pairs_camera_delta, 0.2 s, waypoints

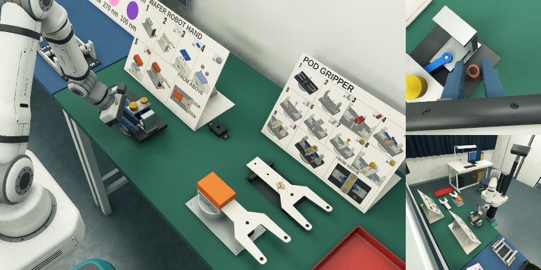R -219 -32 1431, 59 55 59, -7 76 -65, 23. Base. Camera 1142, 0 -65 -76

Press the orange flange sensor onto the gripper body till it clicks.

position x=-1 y=-12 z=-14 rotation rx=+0.1 ry=+0.1 rz=+0.1
